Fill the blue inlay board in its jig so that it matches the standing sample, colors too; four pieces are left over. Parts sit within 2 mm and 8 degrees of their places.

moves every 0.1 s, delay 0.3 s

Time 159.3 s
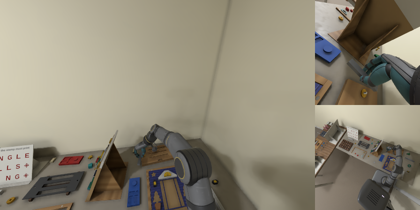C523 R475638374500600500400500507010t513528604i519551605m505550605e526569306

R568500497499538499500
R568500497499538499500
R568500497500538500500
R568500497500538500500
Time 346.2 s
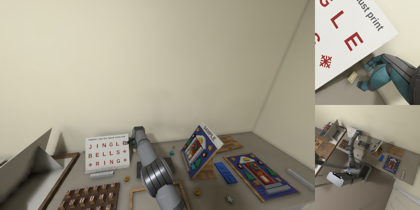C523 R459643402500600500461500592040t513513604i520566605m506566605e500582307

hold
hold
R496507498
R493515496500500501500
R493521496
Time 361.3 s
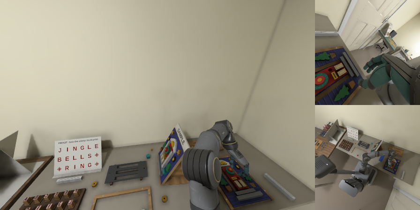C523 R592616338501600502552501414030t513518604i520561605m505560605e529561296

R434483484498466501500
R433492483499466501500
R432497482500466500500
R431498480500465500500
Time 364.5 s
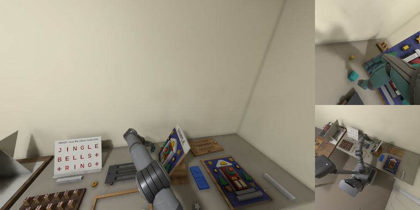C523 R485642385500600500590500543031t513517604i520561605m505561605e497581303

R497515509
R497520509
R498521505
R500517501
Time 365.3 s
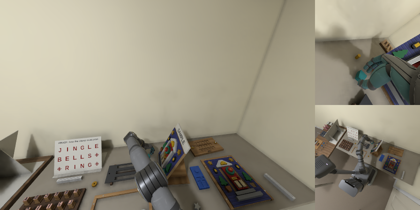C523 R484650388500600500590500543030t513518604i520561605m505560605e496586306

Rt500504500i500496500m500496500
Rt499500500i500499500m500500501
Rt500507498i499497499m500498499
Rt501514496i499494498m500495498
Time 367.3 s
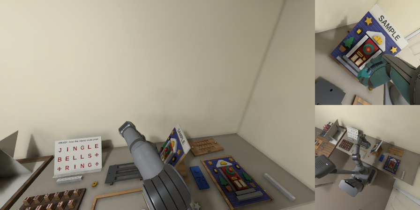C523 R492616355499600502600501500017t513525604i520554605m505554605e505564286

R574487461500508500500
R581496478501500500500
R584500492501492500500t501517495m500493498e570507473
R581500502501481500500e567514473
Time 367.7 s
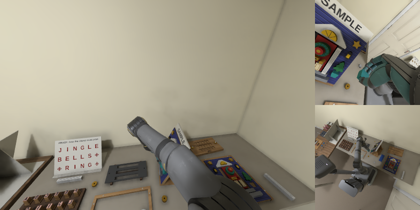C523 R513602331498600504597503475017t513524604i520554605m505554605e534553270

R577501508501471500500e565522472
R573501511501464500500e562529470
R571500513501461500500e558536469
R570500514501459501500t500515495i499492498m500493497e554541470
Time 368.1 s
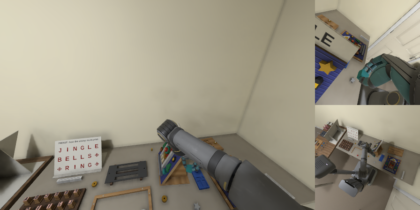C523 R538602330496600505599504488017t513525604i520554605m505554605e552555262

R570500514501459501500e548546472
R570500514501459501500e543549477
R570500514501459501500t501514495e538550483
R570500513501459501500t501514496i499493498m500494497e534548492
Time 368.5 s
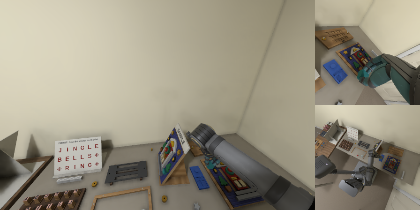C523 R565602334491600503592507539017t512525604i520554605m505555605e577570250

R570503512501459501500
R570515510501460501500e519534499
R569529509501461501500t502515495i499492498m500493498e511522500
R568541508500462501500e507513505
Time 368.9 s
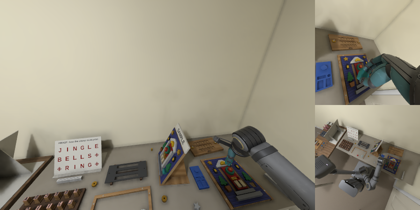C523 R589602338488599499562508578017t512525604i520554605m506555605e589587247

R566547507500463500500e508509514
R562550505500466500500e510509523
R554550504500470500500e510510528
R542547503500477500500t502513496i498493498m499493497e508509526
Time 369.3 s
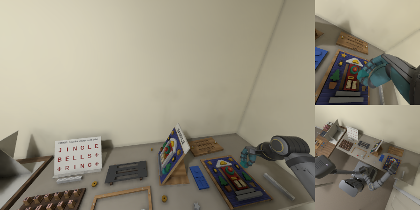C523 R612614341488599493520509598017t512525604i520554605m506555605e593593249

R531544502500483500500e506508522
R520538501500489499500e503505513
R512534500500493499500m499494498e502503508
R505529500t501514496i499492498e500500502
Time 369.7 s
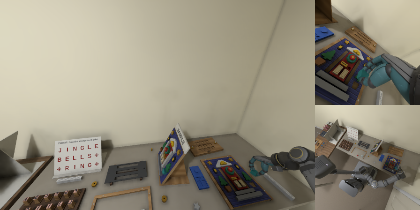C523 R628631342489599489489509599017t513525604i520554605m506555605e596597258

R502526501
R500519501
R500514501
hold
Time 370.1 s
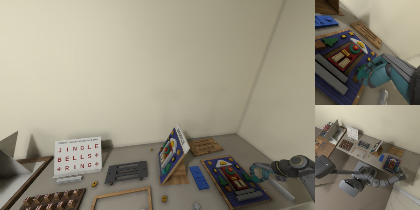C523 R632642342491599489483509598017t513525604i519554605m505555605e596598260

hold
R499500500
Rt501513496i500493498
hold
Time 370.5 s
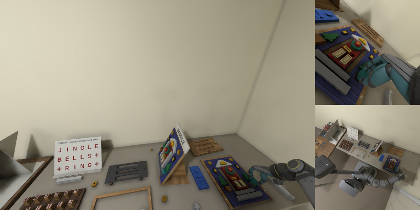C523 R632646342491599489483509598017t513525604i519554605m505555605e597599259

hold
hold
R499500501
Rt501512497
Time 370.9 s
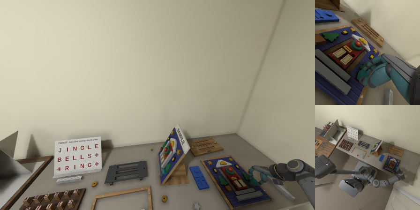C523 R632646342491599489483509598017t513525604i520554605m505555605e597599259

hold
Rm500495498
hold
Rt501511496i499494498
Rt501511497
R499501501500501500500
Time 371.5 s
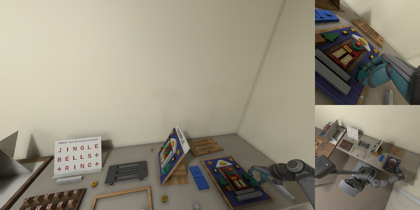C523 R632646342491599489483509598017t513524604i520554605m505555605e597599259

R499503501500503501500t501513496i499493498
R500505500499504501500t502515496i499492498m500494498
R500506500t502516495i499491498m500493498
R500505500500501499500e498495499
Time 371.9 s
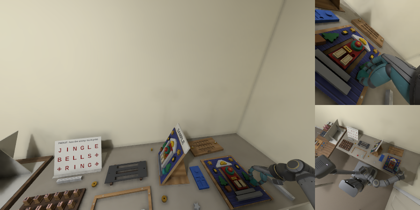C523 R631646342491599489484509598017t513524604i520554605m505555605e597599259

R500503501501500497500i498491497e497491498
R500501501501500494500t501514496i498492497
R498500501501500491500t501512497i498493498m500494498
R497500501501499491500t501511497m500495498
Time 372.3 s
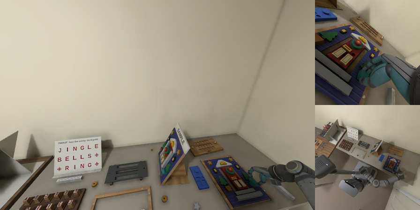C523 R631648342490599489487510599017t513525604i521554606m506555605e596599259

R497500502501499494500i499494498
R498501502503500497500
R499501501506500500500t501510497m499496498
R499502498508500501500
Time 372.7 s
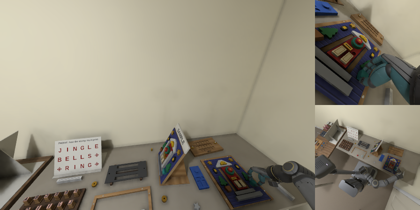C523 R631649342499600490487510599017t513524604i519554605m506555605e595595256

R500502497509500502500t502513497m499496499
R500502498507500501500t502516495i500493498m500495498
Rt502517495i499492498m500494498
Rt502516495
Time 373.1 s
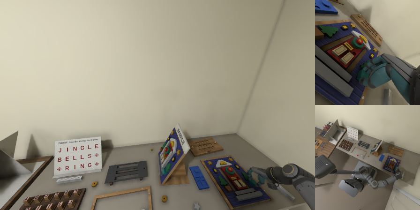C523 R631649342500600497487503599018t512523604i519553605m505554605e595596252

Rt502515496
Rt502514496i499493498
Rt502513496
Rt501507498i500496499m500497499
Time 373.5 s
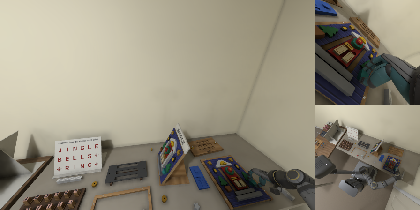C523 R631649342499600502487498599017t513524604i520554605m506554605e595598250

Rt500501500i499500500m500500501
Rt500499500i500501500m500501500
Rt500499500i500502500m500502500
Rt500499500i500503500m500503500
Rt500498500i500504500m500503500
Rt500496500i500506501m500504500
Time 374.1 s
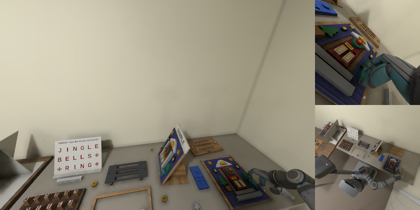C523 R631649342499600502487498599020t512522605i519554605m506555606e595598250

Rt500497500i500506501m500504500
R499500501t500499500i500507501m500504500
Ri500505500
Ri500504500m500501500
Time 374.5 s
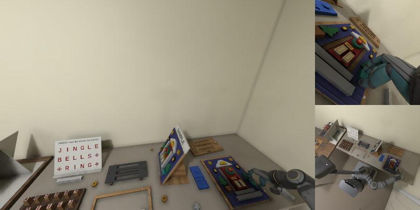C523 R631649342499600502487498599027t512519605i519557605m506559605e595598250

Rm500499500
R500493501
R500480501i501501500
R500475501e498494501
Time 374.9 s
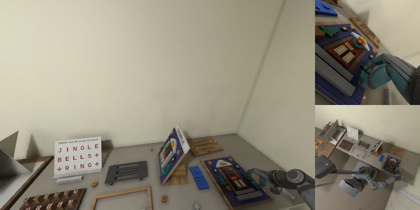C523 R631649342499600502487498599029t512519605i519561605m506561605e595598250

R499481500i500498500e502505499
Ri500498500e505517497
Rt500501500m500499500e507525497
R494490500i500497500e505520496
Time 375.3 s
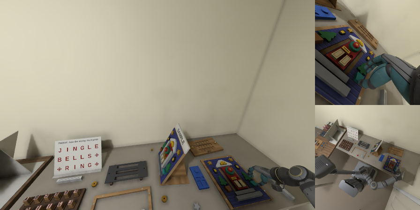C523 R631643342499600502487498599029t512519605i520562605m506560605e594596250

R485477500500501500500t501506499i500497499m500497499e500506493
R469463498500503500500t500503500i500497500m500497500
R453455496499504500500t501505499i500497499m500498499
R437450492499505500500t500499500i500501500m500500501
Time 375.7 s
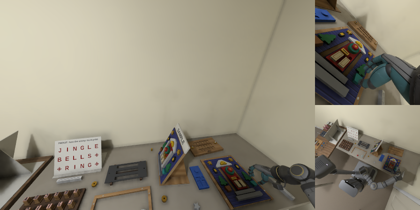C523 R629639341499600502487498599025t513521604i520559605m506559605e596603249

R426447489499506500500t500502500i500499500m500499500e472463471
R419444485500507500500t500508498i500496499m500496499e468465470
R416444482499508501500t500499500i500501500m500499500e475480475
R417452478499508501500i500500501e487498480
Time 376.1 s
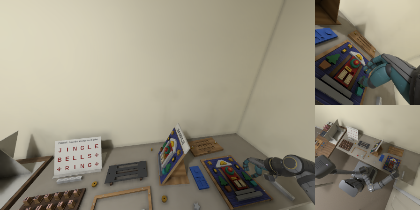C523 R614625340500600502492498600021t513523604i520557605m506557605e592595243

R418462475499508501500i500501501e500513487
R420476471500508501500e505518491
R421488469500508501500e506516495
R422496468499508501500e502508496
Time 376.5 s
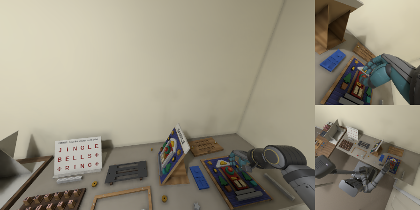C523 R586607333501600501502499600019t513524604i520557605m506556605e583587234

R422499468499508501500e499498500
R421500471499508501500e496486507
R420500476499508501500e492472513
R420501492499506502500e482456522
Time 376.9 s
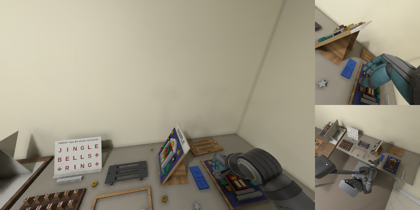C523 R555602321501600502513498599021t513523604i520556605m506556605e583591231

R421500511499505502500e469441531
R428501534e458436540
R438500553e449440546
R449504567499498502500e445450548
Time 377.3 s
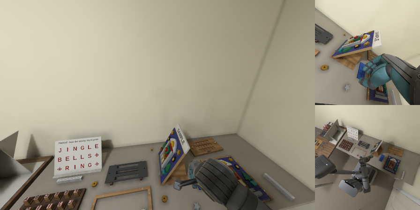C523 R528602316501600501522499598021t513523604i520556605m506556605e578578237

R459508575500497501500e442460548
R467519579500496501500
R472533582501496501500
R476544583501496501500
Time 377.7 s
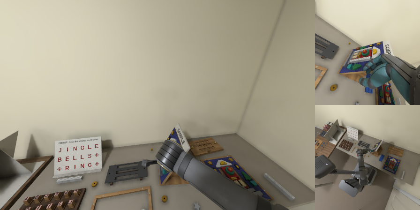C523 R509603336501600499522501598021t513522604i520556605m506556605e559559253

R479549584502495501500
R481549585502495501500
R483549586503495501500
R485547582503496501500
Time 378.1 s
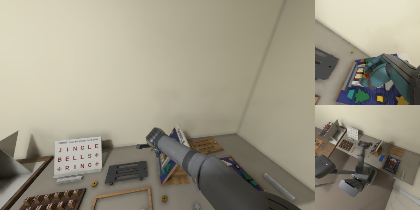C523 R499617363501600498517502598021t513522604i520556605m506556605e534553270

R488544574503496501500
R491538559502496501500
R493531543
R496521526
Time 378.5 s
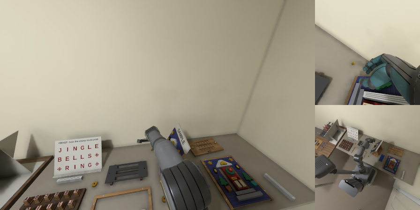C523 R494633390501600498512501599021t513522604i520556605m506556605e512563292

R498510513
hold
hold
hold
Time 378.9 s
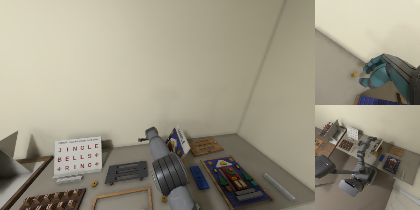C523 R492642402500600499510501599021t513522604i520556605m506556605e509572303

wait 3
R501499500
hold
hold
R497507501
R493515502500499500500
R493521502
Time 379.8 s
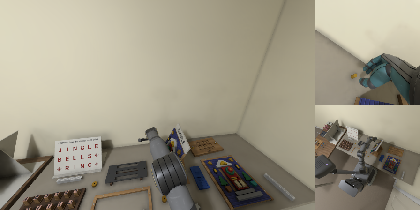C523 R492642402500600500510500600021t513522604i520556605m506556605e509572303

R496521502
R500518501
R501514500t500502500i500497500m500497500
R501508500t500504500i500495500m500495500
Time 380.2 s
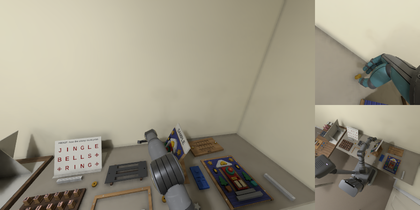C523 R489648403500600500509500600021t513522604i520556605m506556605e507575304

R501505500i500495500m500495500
Rt500503501i500495500m500495500
Rt500503501i500495500m500495500
Rt500504500
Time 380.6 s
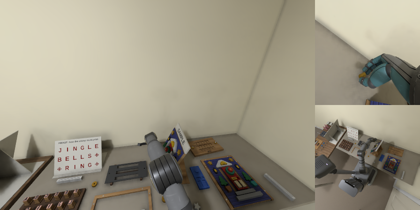C523 R490652403500600500509500600015t513525604i520553605m506553605e506576305

Rt500502500i500499500m500499500
R500499500t500507498i500496499m500497499
Rt501513495i499493497m499494497
Rt501516494i498491497m499492496
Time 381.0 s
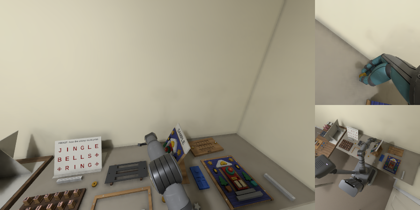C523 R490652403500600500509500600008t513528605i520548606m506548605e506576305

Rt501513495i498493497
Rt501513495i498493497
Ri498492497m500492496e494502498
R501496500
